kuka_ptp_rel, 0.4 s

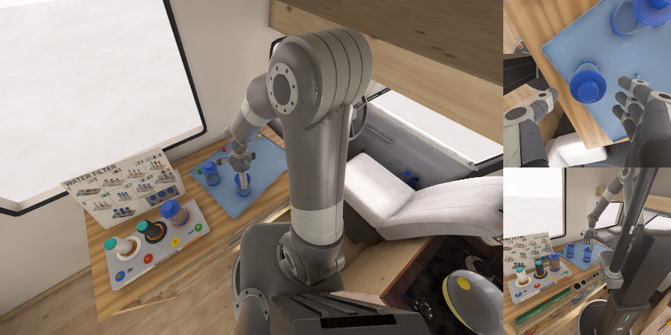R joints -19 21 7 127 -14 37 12, 435 183 187, 0 0 -100, 99 15 0, 105, tips 0 -65 176, 30 63 178, 0 63 178, -30 63 178. Torso joints 841. Base. Camera 10 153 897, 55 -2 -84, -5 -100 0

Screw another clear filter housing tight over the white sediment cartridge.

PTP_REL {A1 -0.42, A2 3.78, A3 -0.71, A4 0.18, A5 0.30, A6 -4.65, A7 1.83}
GRIP(93.7)
SET_thumb({thumb_x 0.0, thumb_y 1.0, thumb_z 0.0})
SET_index({index_x 0.0, index_y -5.0, index_z 0.0})
SET_middle({middle_x 0.0, middle_y -4.1, middle_z 0.0})
SET_ring({ring_x 0.0, ring_y -4.5, ring_z 0.0})
